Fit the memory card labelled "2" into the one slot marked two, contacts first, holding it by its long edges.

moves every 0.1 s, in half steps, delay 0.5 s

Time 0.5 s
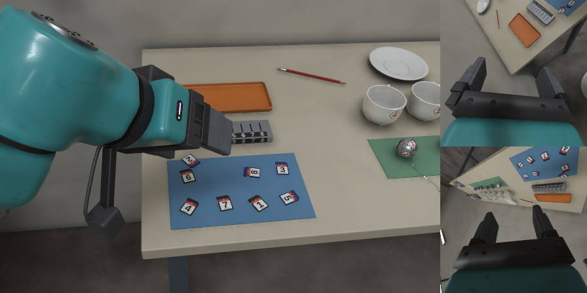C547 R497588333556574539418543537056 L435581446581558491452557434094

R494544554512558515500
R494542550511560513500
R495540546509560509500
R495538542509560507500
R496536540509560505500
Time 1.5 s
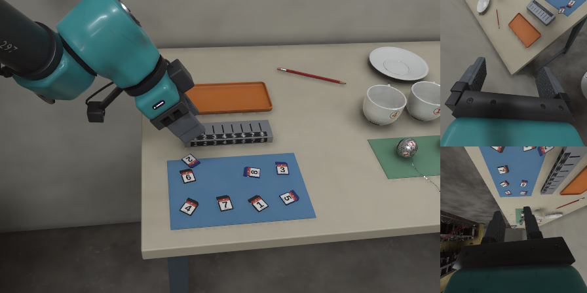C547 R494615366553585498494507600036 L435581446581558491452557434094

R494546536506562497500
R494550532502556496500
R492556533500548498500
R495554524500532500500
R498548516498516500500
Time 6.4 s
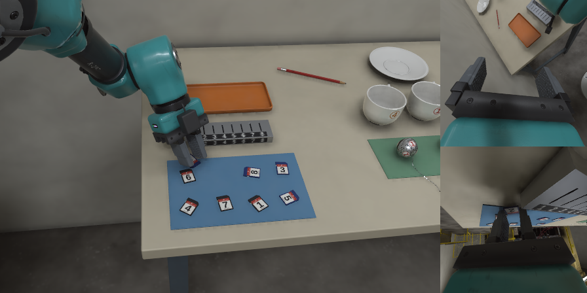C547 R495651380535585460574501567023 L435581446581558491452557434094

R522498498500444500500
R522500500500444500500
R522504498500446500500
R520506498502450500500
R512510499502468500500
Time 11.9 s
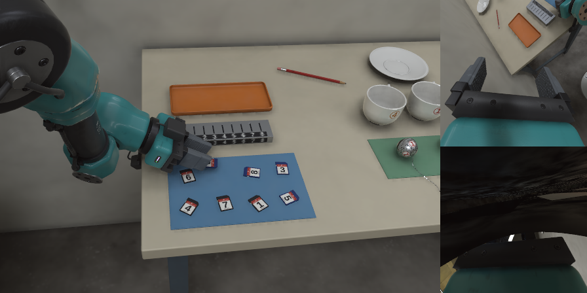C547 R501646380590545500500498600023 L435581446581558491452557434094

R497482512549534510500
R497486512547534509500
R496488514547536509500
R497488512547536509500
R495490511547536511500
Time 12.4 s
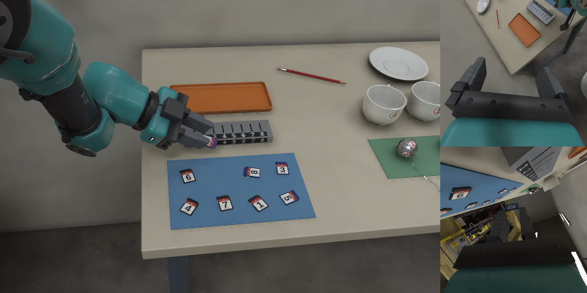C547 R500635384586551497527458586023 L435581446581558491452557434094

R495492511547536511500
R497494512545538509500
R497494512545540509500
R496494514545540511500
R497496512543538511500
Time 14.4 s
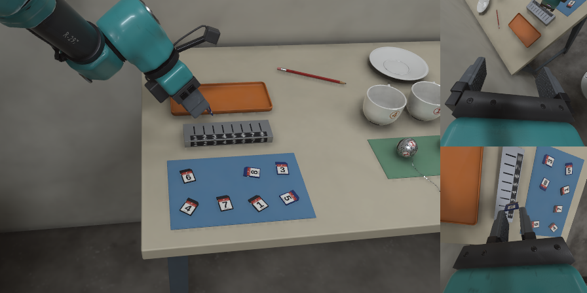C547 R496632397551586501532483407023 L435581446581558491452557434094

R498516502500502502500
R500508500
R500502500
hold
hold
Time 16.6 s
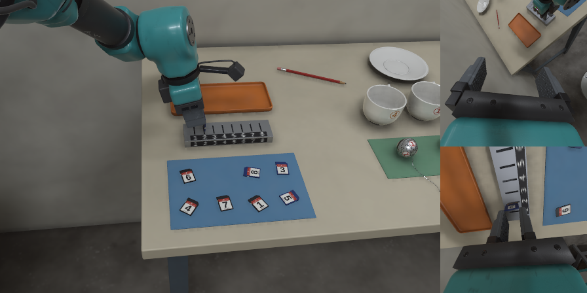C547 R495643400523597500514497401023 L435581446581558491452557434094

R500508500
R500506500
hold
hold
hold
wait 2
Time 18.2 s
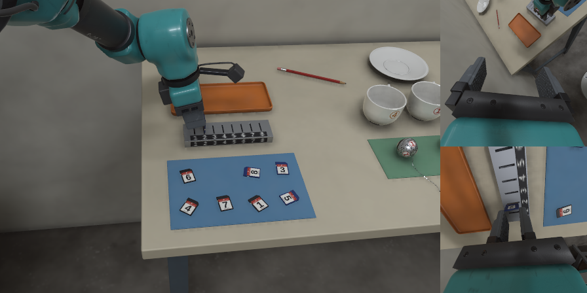C547 R495643400523597501514497401023 L435581446581558491452557434094

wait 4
R500500500
R500496500
hold
R498498500
R498502500
R500504500
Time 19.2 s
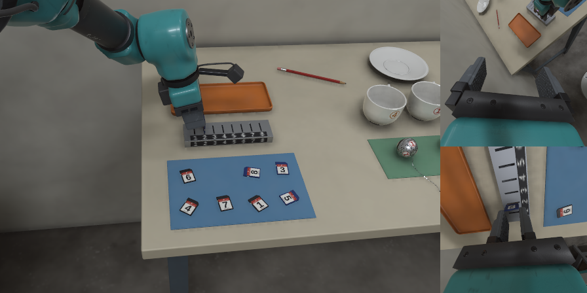C547 R495644400523597500513497401023 L435581446581558491452557434094

R500506500
R500506500
hold
hold
hold
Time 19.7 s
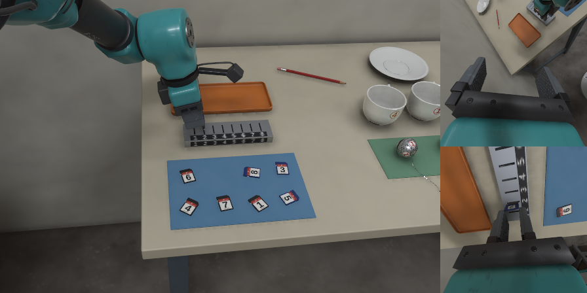C547 R495644400523597501514497401023 L435581446581558491452557434094

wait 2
R500502500
R500498500
R500496500
R502498500
R502502500
R500504500
R500504500
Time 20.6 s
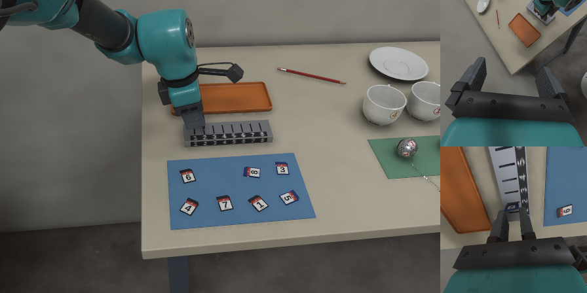C547 R495644400523597500514497401023 L435581446581558491452557434094

R500506500
hold
hold
hold
hold
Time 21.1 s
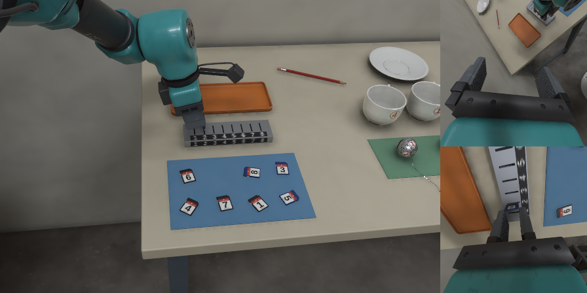C547 R495644400523597501513497401023 L435581446581558491452557434094

hold
R500500500
R500496500
R498496500
hold
R500502500
R500504500
R500506500
R500506500
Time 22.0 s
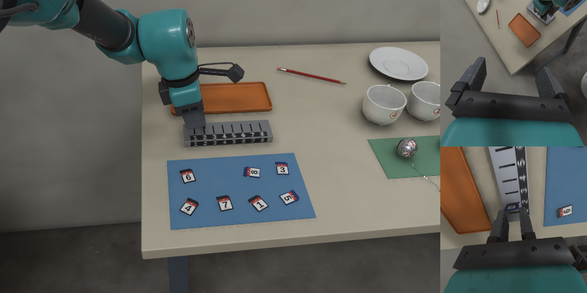C547 R495644400523597501514497401023 L435581446581558491452557434094

hold
hold
hold
hold
hold
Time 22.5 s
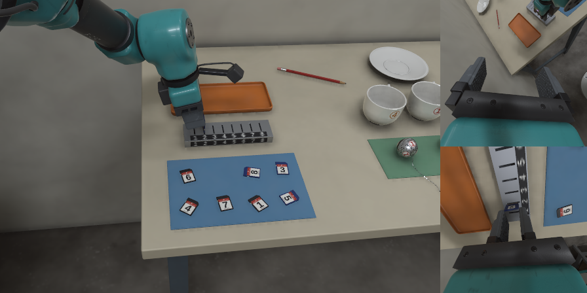C547 R495644400524597501513497401023 L435581446581558491452557434094

R498502500
R498498500500502502500
R500496500502506498500
R500496500503508494500
hold
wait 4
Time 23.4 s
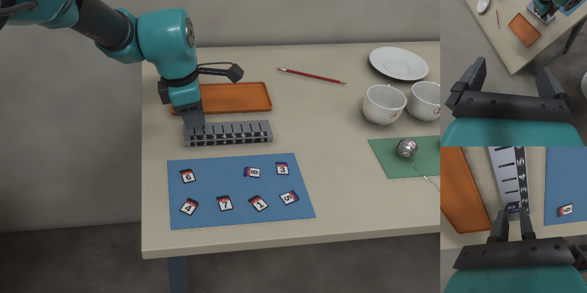C547 R495643400525597501511498401023 L435581446581558491452557434094

R502502500
hold
R502504498
R500504498
R500506500
R500506500
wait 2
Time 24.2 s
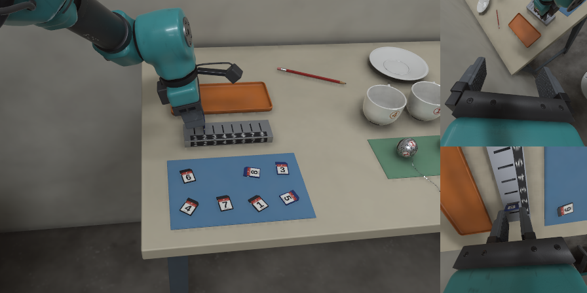C547 R495644400526597501509498400023 L435581446581558491452557434094

hold
hold
R500502500
R500506500
R500508500
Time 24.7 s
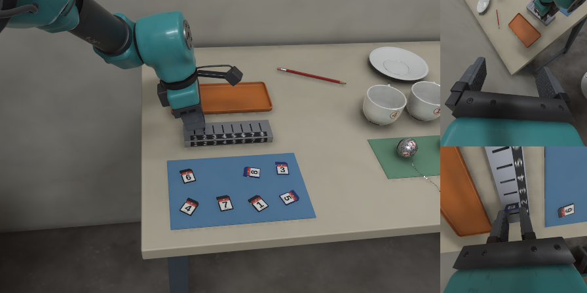C547 R495645400526597501509498400023 L435581446581558491452557434094

R500508500
R500508500
R500508500
hold
R500502500
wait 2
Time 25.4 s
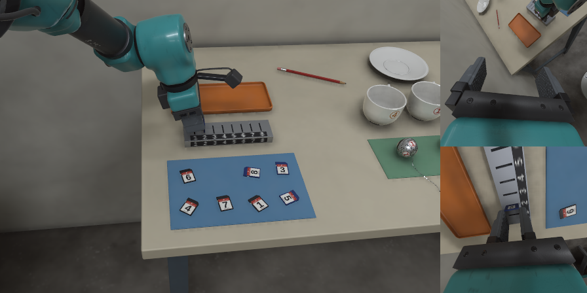C547 R495647400526597501509498400023 L435581446581558491452557434094

R500502500500500500510
R500500500500500500513
hold
R500496500500500500508
R500488500
R500474500500500500516
R498454500
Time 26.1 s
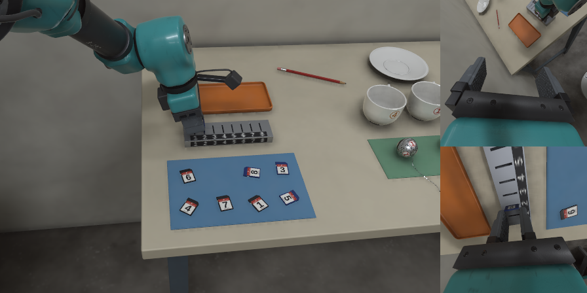C547 R495647400526597501510498400031 L435581446581558491452557434094

R496436500500500500527
R492416501
R486410500500500500525
R484408498
R484416498
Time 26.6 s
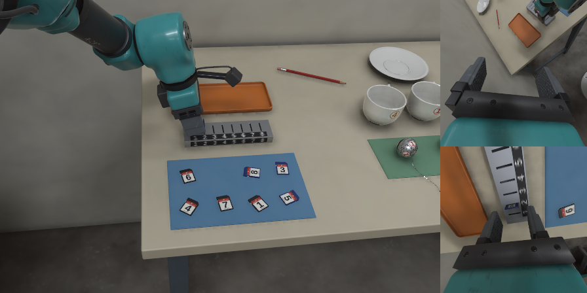C547 R495642400526597501509498400060 L435581446581558491452557434094

R488436501
R492458501
R496480500
hold
R500500500
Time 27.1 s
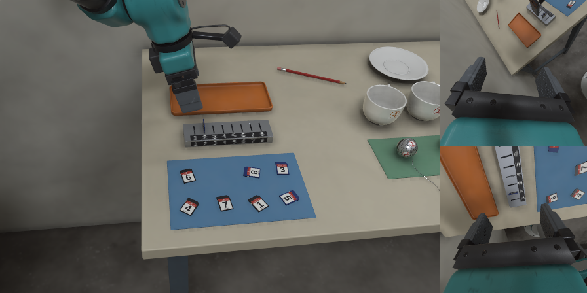C547 R492621400526597501509499400093 L435581446581558491452557434094

hold
hold
hold
hold
hold
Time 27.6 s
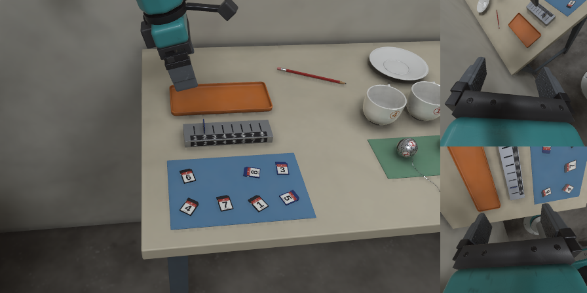C547 R490613400526597501509498400093 L435581446581558491452557434094

hold
hold
hold
hold
hold
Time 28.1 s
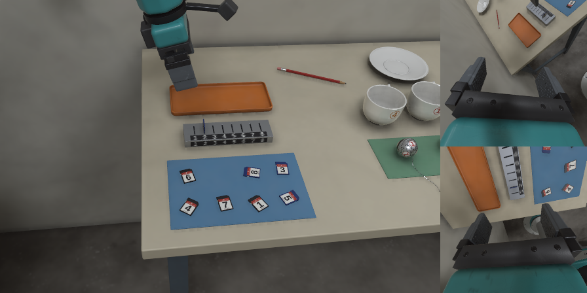C547 R490612400526597501509498400093 L435581446581558491452557434094

hold
hold
hold
hold
hold
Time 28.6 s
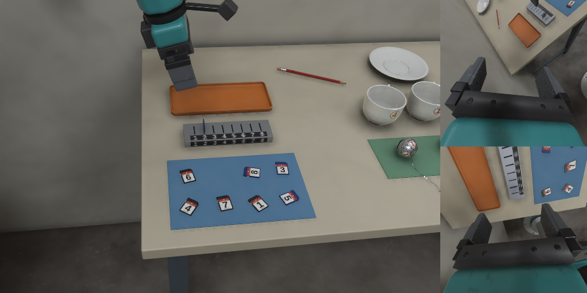C547 R490612400526597501509498400093 L435581446581558491452557434094

done
